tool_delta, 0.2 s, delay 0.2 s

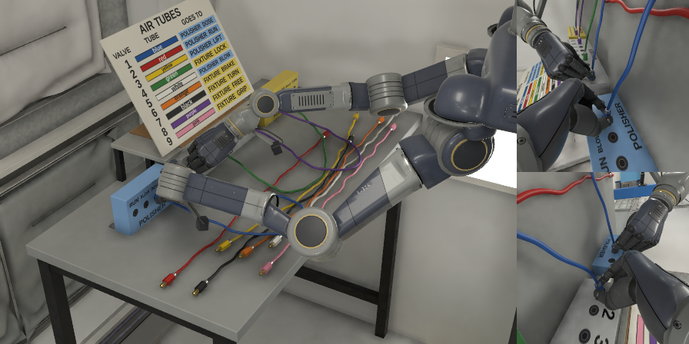R -165 878 1461, -62 73 31, -45 0 -89, 1, tips 16 35 124, 16 58 126, 7 45 63, -10 43 55, -22 42 50. L -232 877 1350, -63 65 42, -55 0 -84, 0, tips 18 -37 124, 16 -58 126, 7 -45 62, -10 -43 56, -22 -42 51. Base. Camera 933, -1 52 86, 100 1 0

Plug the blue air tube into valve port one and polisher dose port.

R499500501500500500502t500498500i500503500m500500500r500499500l500500501 L500500500500500500503t500503500i500498500m500500500r500500500l500500500 B500500500
